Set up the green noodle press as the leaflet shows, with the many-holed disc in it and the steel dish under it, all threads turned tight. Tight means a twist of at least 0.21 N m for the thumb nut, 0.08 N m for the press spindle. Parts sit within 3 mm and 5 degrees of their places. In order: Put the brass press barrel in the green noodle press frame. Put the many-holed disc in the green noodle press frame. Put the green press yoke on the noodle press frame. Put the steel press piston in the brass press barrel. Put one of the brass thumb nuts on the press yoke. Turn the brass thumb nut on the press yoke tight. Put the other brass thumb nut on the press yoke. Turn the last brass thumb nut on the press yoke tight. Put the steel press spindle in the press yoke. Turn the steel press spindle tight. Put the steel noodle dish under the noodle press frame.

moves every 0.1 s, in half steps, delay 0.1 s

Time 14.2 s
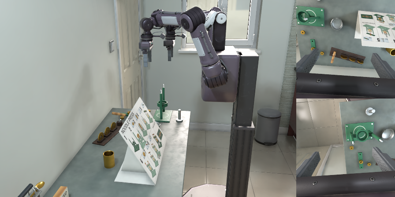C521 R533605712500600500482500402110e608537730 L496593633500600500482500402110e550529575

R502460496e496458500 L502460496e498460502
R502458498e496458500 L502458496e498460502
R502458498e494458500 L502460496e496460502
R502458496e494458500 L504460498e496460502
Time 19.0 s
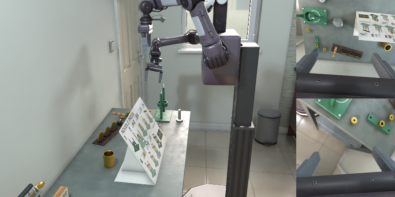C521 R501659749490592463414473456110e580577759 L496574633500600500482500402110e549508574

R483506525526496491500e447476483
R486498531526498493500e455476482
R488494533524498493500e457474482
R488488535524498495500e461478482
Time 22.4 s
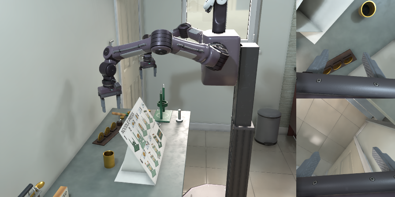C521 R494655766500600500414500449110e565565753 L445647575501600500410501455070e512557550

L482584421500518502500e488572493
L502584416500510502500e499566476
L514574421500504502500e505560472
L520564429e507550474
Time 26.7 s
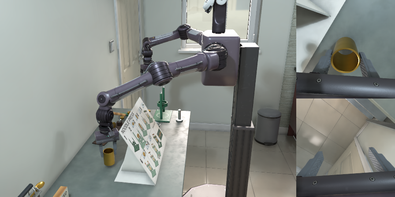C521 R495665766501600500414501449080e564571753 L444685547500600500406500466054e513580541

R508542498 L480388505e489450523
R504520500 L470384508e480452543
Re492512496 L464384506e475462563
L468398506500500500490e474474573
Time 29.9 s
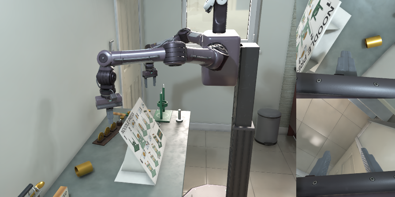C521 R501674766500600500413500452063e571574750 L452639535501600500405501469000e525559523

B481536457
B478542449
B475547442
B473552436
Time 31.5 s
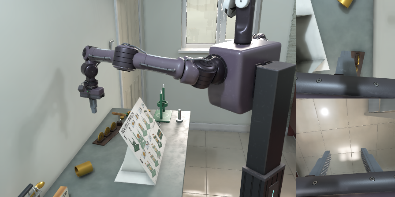C521 R620673704500600501403500524063e661574646 L428639567501600500409501542000e474559512

B491517479
B495509489
hold
hold
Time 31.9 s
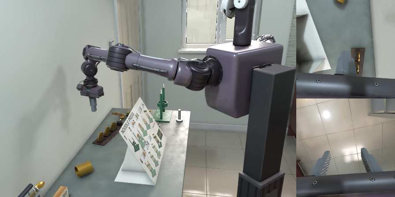C521 R627673696500600501404500529063e664574638 L427639571501600500412501547000e471559512

hold
hold
L502498494
hold
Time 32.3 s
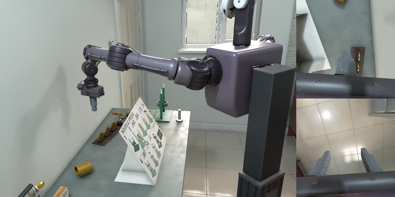C521 R627673697500600500404500529063e664574638 L428639571501600500412501547000e471559512

hold
hold
hold
hold
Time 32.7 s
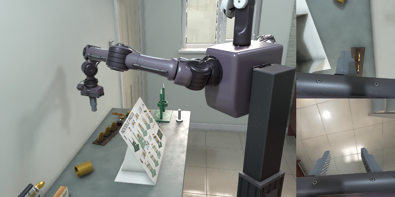C521 R627673697500600500404500529063e664574638 L427639571501600500412501547000e471559512

L499506489500502500540
L495518478500506500540
L489536460500510500540
L481550445502514501540
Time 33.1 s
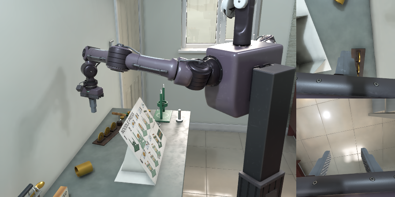C521 R627673697500600500404500529063e664574638 L426642568501600500413501550012e471561509

L475564430502518501540
L472574420500522500537
L472580417500522500500
L472580417500522500500
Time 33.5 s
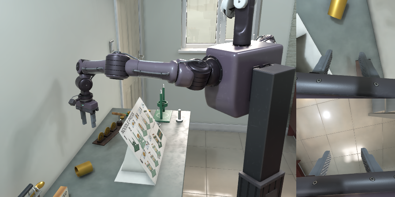C521 R627673697500600500404500529063e664574638 L420657553501600500421501562069e470568500

L471578419500522503500e499540479
L472576420500522503500e500546482
L476568426500520500500e501540496
L480556439500516500500
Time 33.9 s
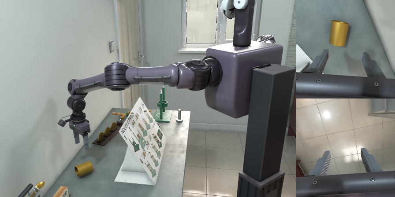C521 R627673697500600500404500529063e664574638 L414675535501600500433500574070e470577495

L486538460500512503500
L493520476500506503500
L499506489
hold
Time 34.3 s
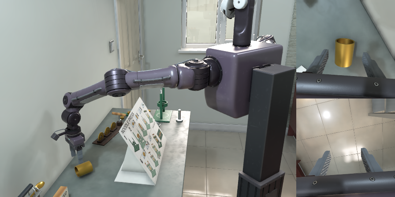C521 R627673697500600500404500529063e664574638 L411683527500600500438500579070e470579495

hold
L503498500
hold
L504500501
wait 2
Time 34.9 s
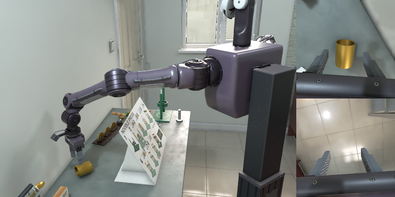C521 R627673697500600500404500529063e664574638 L411683527500600500438500579070e470579495

hold
L503508500
L503520500
L503538500
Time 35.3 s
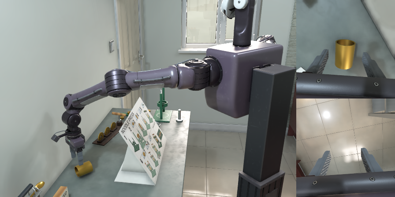C521 R627673697500600500404500529063e664574638 L411685527500600500438500579070e470580496

L503552500
L504554498
L504544498
L503532500
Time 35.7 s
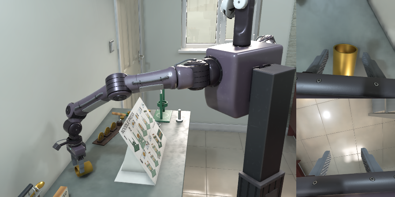C521 R627673697500600500404500529063e664574638 L411697527500600500438500579070e470586501

L503522500
L504512498
hold
hold
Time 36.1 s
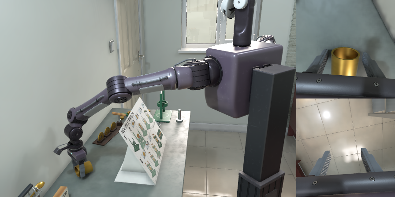C521 R627673697500600500404500529063e664574638 L411700527500600500438500579070e470588503

hold
hold
hold
L501496498
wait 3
L503498497500500500497
L503498497500500500496
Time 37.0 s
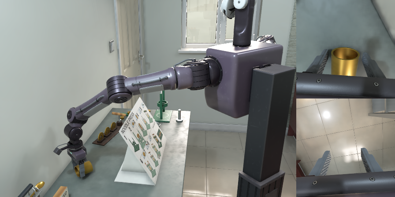C521 R627673697500600500404500529063e664574638 L411700527500600500438500579070e470588503

hold
hold
L503496500500500500497
hold
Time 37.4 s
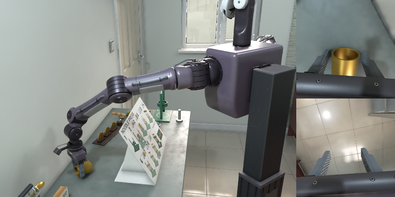C521 R627673697500600500404500529063e664574638 L411700527500600500438500579063e470588503

L503498500500500500497
hold
L504498498500500500497
hold
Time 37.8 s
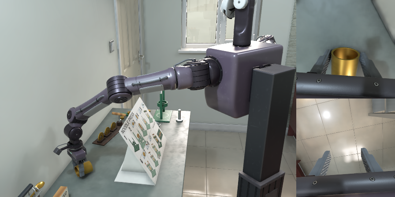C521 R627673697500600500404500529063e664574638 L411700527500600500438500579057e470588503

L501496498502500501497
hold
L503498500500500500497
L503498500
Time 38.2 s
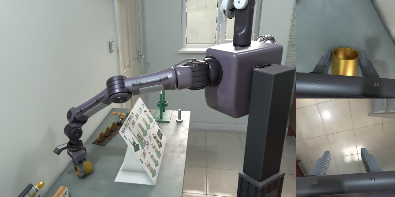C521 R627673697500600500404500529063e664574638 L411700527500600500438500579054e470588503

L504492501
L509484505500500500496
L516474508500500500509
L524466512
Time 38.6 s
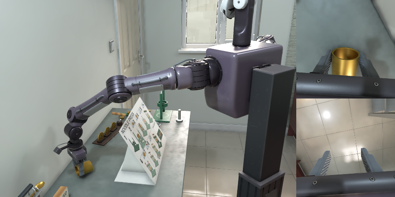C521 R627673697500600500404500529063e664574638 L412699528500600500438500579054e470586501

L526464516502500501500
L529468519499500504500
L529476519492500509500
L528486520486500514500
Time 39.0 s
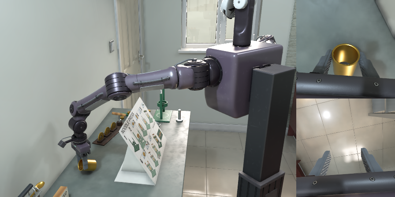C521 R627673697500600500404500529063e664574638 L417692532497600499438499579054e470582495

L526490519483500520500
L526494519484500523500
L523498516485500521500
L521498515486500517500
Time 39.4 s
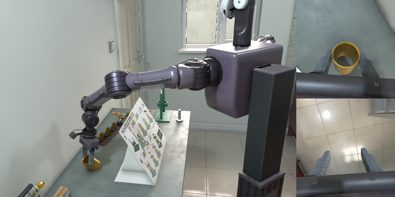C521 R627673697500600500404500529063e664574638 L422690536482597486438500579054e470581495

L518502512489500514500
L517506511489500514500e496500533
L516506508490500515500e497500539
L514508509491500514500e498506537
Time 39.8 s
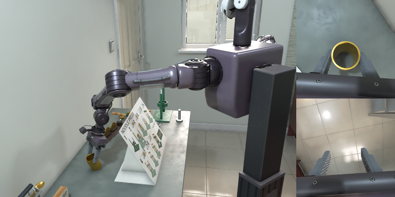C521 R627673697500600500404500529063e664574638 L426690539471593477438500579054e469580501

L509506505492500509516
hold
hold
hold
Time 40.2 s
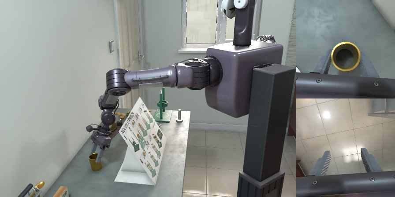C521 R627673697500600500404500529063e664574638 L427691540466590473438500579065e469581504

hold
hold
L503498500
hold
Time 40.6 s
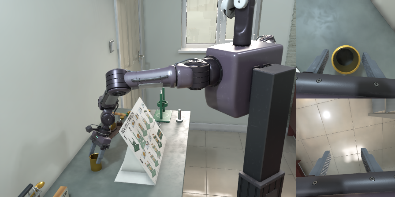C521 R627673697500600500404500529063e664574638 L427691540466590473438500579070e469581504

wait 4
L501500496
hold
hold
hold
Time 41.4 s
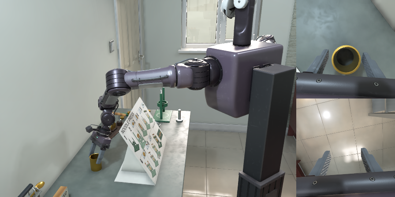C521 R627673697500600500404500529063e664574638 L427692540466590473438500579070e469581504

L503500500506500492500
L504502501513500485500
L504504501518500478500
L503504503522500474500
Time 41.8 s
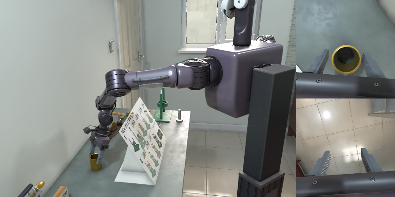C521 R627673697500600500404500529063e664574638 L428692541475595481438500579070e470581500

L504504501523500472500
L506502502523500472500
L505500504520500475500
L504500501515500481500
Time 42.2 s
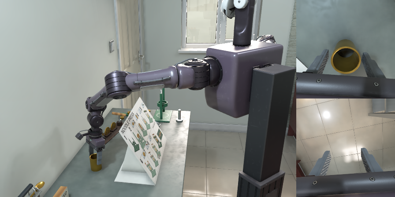C521 R627673697500600500404500529063e664574638 L428693541496600497438500579070e470581495

L503498503508500491500
L503498500503500497500
hold
hold
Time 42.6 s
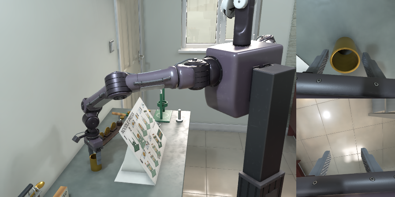C521 R627673697500600500404500529063e664574638 L429693542500600501438500579070e470582495

L503498497500500500460
L501498498500500500460
L503498500500500500460
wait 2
L501498498500500500460
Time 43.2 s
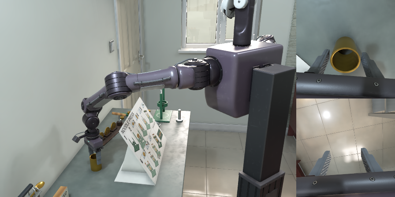C521 R627673697500600500404500529063e664574638 L429693542500600500438500579054e470582495

L501498498500500500490
L501498498500500500490
R505492497 L501492498500500500490
R513478497 L501480498
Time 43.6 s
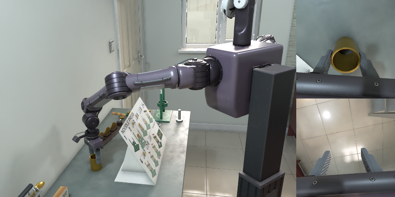C521 R627673697500600500404500529063e664574638 L429693542501600500438500579054e470582495

R525454498 L501458498
R541428495 L503434497
R552410494 L504430498
R555406493 L504446498
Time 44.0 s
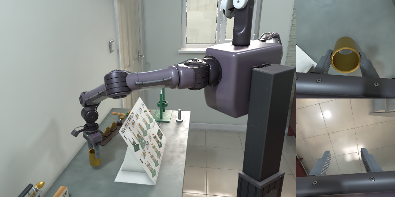C521 R635658696500600501404500529063e672569635 L429682541500600500438500579054e471579490

R545422496 L503470500
R530448499e505480494
R516472500
R506488499
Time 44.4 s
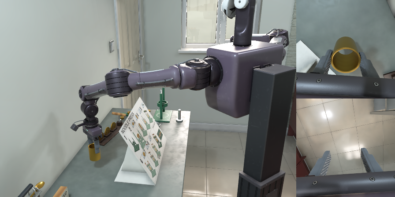C521 R642646696500600501404500529063e676565632 L429679542500600500438500579054e471578489

L503496497
hold
hold
hold
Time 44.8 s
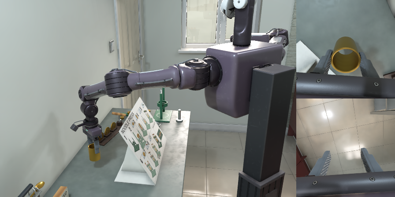C521 R642645696500600500404500529063e677565632 L429679541500600500438500579054e471578489

R503500497499500502500
R504500498 L502496501
hold
R504498495
